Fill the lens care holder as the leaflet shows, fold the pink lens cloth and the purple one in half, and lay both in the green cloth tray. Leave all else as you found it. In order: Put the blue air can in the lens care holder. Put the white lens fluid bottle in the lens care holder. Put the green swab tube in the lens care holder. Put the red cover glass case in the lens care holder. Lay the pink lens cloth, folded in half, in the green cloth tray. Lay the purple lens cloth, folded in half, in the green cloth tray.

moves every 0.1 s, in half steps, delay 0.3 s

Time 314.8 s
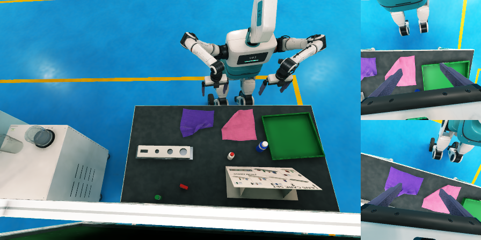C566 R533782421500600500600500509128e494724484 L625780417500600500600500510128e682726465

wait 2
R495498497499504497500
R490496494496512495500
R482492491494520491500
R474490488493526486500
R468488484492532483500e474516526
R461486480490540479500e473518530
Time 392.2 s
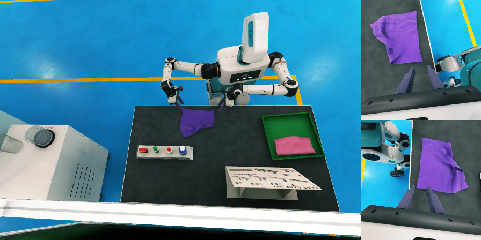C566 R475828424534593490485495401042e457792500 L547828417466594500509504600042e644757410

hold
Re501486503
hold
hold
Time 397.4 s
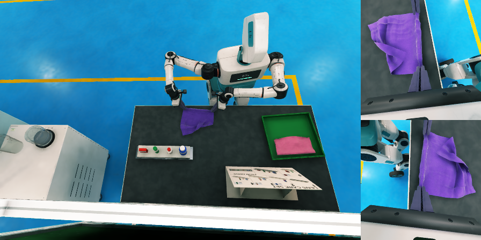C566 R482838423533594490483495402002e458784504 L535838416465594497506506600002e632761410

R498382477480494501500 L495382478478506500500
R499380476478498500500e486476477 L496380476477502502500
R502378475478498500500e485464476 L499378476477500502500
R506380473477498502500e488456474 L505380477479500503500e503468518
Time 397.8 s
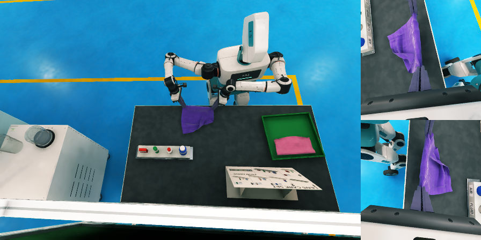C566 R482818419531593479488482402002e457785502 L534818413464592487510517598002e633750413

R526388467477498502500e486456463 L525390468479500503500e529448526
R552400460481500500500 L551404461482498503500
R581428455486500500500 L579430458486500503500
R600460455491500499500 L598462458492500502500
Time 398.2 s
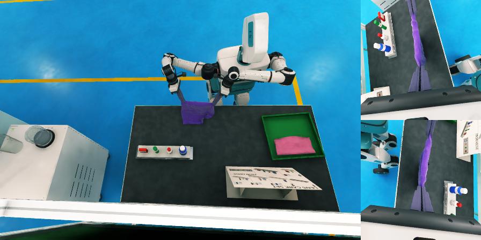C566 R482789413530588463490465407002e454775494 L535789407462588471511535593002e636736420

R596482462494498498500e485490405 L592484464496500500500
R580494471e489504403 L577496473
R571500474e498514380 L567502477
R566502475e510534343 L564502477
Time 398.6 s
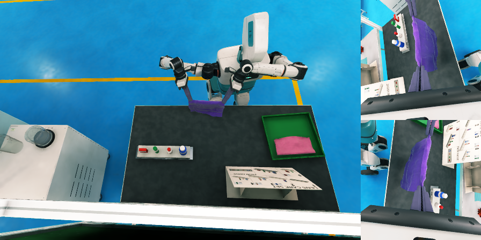C566 R497776405529585456490457410002e450771481 L550776399461584463509544589002e650733421

R559502478e530538339 L559502478
R553500480e537518376 L552502481498498499500
R554500482e533496415 L553500484
R563500479e534484429 L562500481
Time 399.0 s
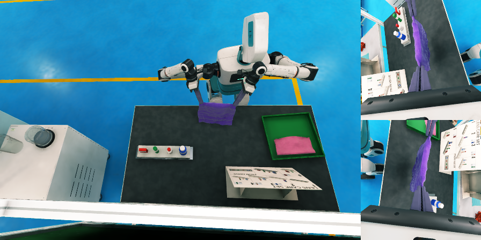C566 R514775399530584455491456411002e449775453 L566775393461584463510544589002e665737422

R588500471497500501500e540464430 L586500470
R609500463e548450429 L607502462
R619500460e558442432 L617502461
R620500458e562440440 L619502460498500499500
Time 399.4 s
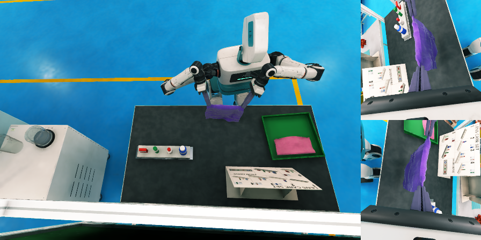C566 R526775395529584455490456411002e457775430 L578775389461584462509545589002e676741424

R619500460497498498500e572450439 L617500458
R619500460e585460438 L616500460
R619502460 L616500460498498499500
R619502460 L617502458
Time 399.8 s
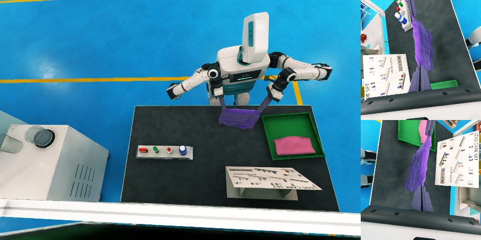C566 R551776386528584455491455411002e470762414 L603776380461584462509545589002e693750431

R620500458497500498500 L619502460497500501500
R618500457 L617500461
R620500458497498498500 L617500461497498498500
R617500458 L614502459
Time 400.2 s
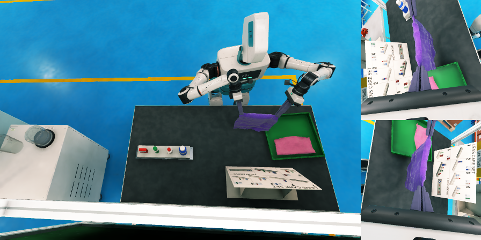C566 R576776377529584454491454411002e491754401 L629776371461584461509546589002e705757439

R617502458 L614502459e509504513
R611502460 L609500463e505500510
R594500465498498496500 L592500468
R572500473 L571500474498500499500
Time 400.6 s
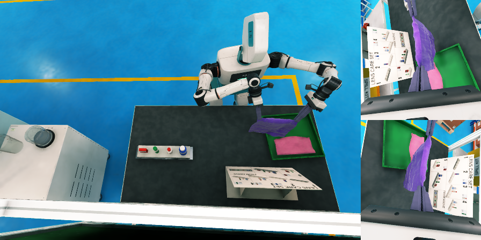C566 R605776367528584453492453412002e521750394 L658776362461583460509547588002e710762445

R548500481 L547500482
R529500488 L527500491
R510500495498500499500 L510500495
R501500498
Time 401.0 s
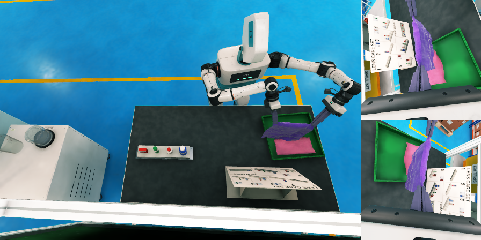C566 R623776361529583452492453412002e534749395 L675776356461583460509547588002e710762445

hold
hold
hold
hold
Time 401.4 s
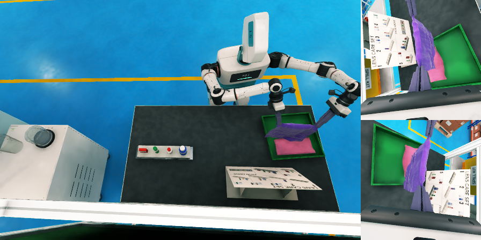C566 R626776360529582452491452413002e537749395 L679776354461583459509547588002e710762444

hold
B500500501
B500500511
B500500528
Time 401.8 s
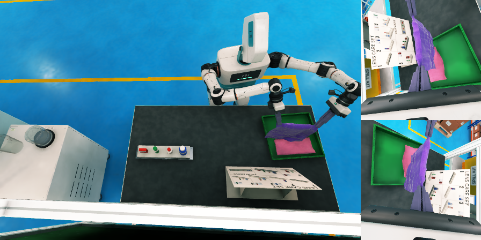C566 R626776360530582452491452413002e537749395 L678776354462583459509547588002e710762444

R503500502 L503500502497500501500 B500500542
R505500503 L505500503 B500500547
B500500540
B500500523
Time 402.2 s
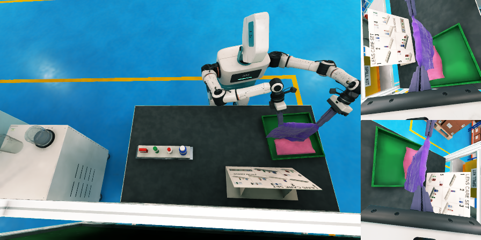C566 R631776361532582453495452412002e540749394 L683776358463583458506547588002e711762449

R497500498 L497500498
R495500497 L495500497
hold
hold
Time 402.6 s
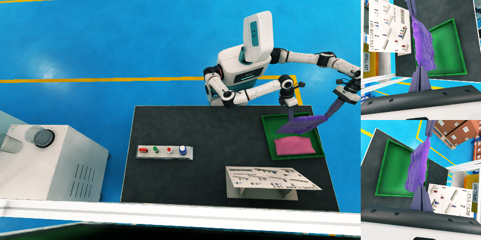C566 R646776368536582457505452412002e552749389 L698776371468582453495548587002e715762465

R502500501
hold
hold
hold
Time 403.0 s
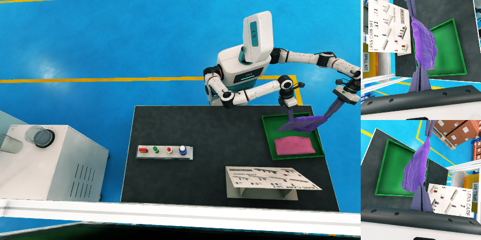C566 R645776367537582457504452412002e551749389 L697776370468582453496548588002e715762464

hold
hold
hold
hold
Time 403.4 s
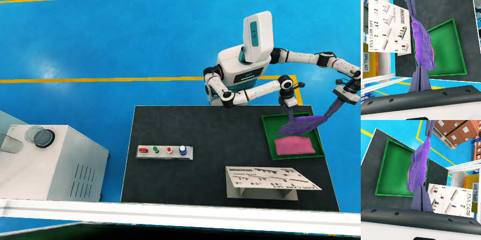C566 R645776368536582457505452412002e551749389 L697776370468582453496548588002e715762464

hold
hold
hold
hold
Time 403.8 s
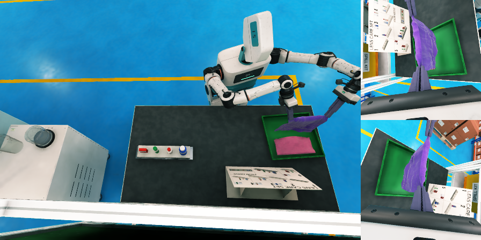C566 R645776368536582457505452412002e551749389 L697776370468582453496548588002e715762464

hold
hold
hold
hold
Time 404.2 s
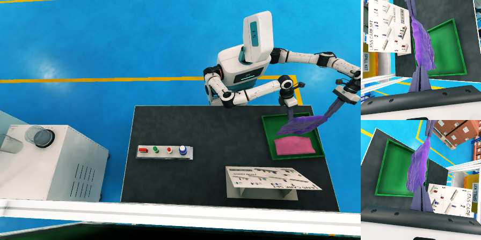C566 R645776368536582457505452412002e551749389 L697776370468582453496548588002e715762464

hold
hold
hold
hold
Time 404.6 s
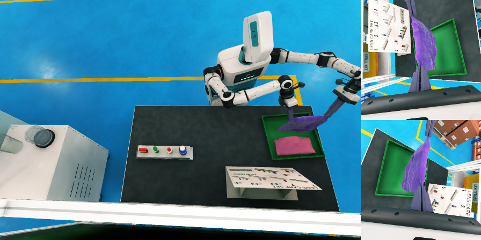C566 R645776368536582457505452412002e551749389 L697776370468582453496548588002e715762464

hold
hold
hold
hold
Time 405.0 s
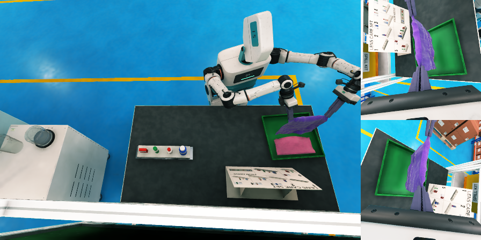C566 R645776368536582457505452412002e551749389 L697776370468582453496548588002e715762464

hold
hold
hold
hold
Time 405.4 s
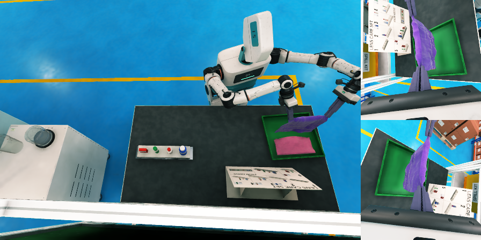C566 R645776368536582457505452412002e551749389 L697776370468582453496548588002e715762464

hold
hold
hold
hold
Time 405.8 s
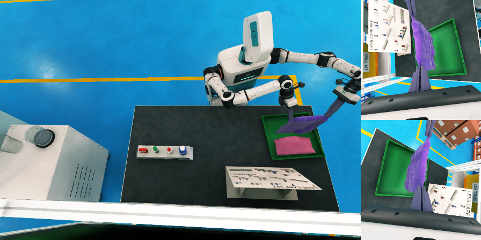C566 R645776368536582457505452412002e551749389 L697776370468582453496548588002e715762464

hold
R499510502502500501500 L499510502502500501500
R500522504504500500500 L500522504504500500500
R499540509507500500500 L501540510507500500500
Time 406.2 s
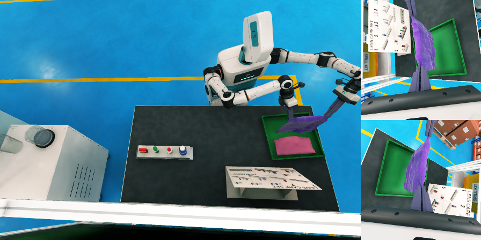C566 R645776368536582457505452412002e551749389 L697776370468582453496548588002e715762464

R498552515512498500500 L498552518512498500500
R499558528516498501500 L498558529515498502500
R497558541518500502500 L497560541518500502500
R496558554521500501500 L499556554521500501500
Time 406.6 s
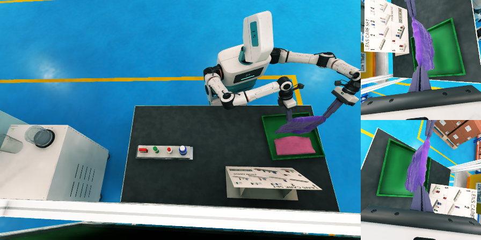C566 R645781369536584459504455411002e551751388 L697781371468584456496545589002e716764465

R494556561522500502500 L498554563523500501500
R496554566525500502500 L496552566525500502500
R497554567525498502500 L496554566525500502500
R496554566525498502500 L496554566525500502500
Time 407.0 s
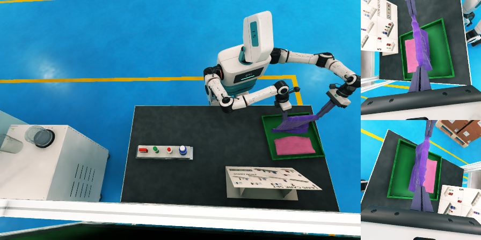C566 R644795379536589473505469405002e550760385 L697795382468589468495532595002e719769471

R496552566523500501500 L496554566524500503500
R496548562522500502500 L496548562522500502500
R496544554519500503500 L498544556521500501500
R497532538513500501500 L497532538514500500500
